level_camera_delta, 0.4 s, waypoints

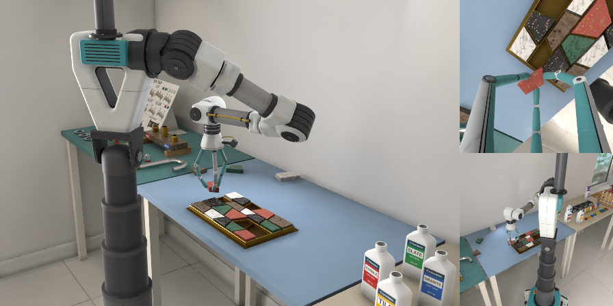R -60 686 1694, 0 100 0, -74 0 -68, 33, tips 0 -23 199, 19 11 199, -21 12 199. Base. Camera 752, 0 31 95, 100 0 0

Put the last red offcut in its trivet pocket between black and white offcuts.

R548513467499465500485t500514496i487491496m515488494 B500500500
